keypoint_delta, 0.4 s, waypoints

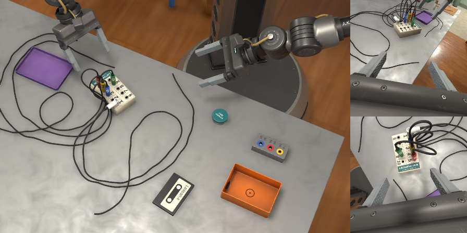R -206 1297 942, 35 85 -39, -75 0 -66, 90. L 96 1291 907, -88 47 -5, -6 0 100, 92. Camera 1395, 2 86 50, 100 -2 0

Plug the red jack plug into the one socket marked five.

R489459512500500501500501500 L500500500
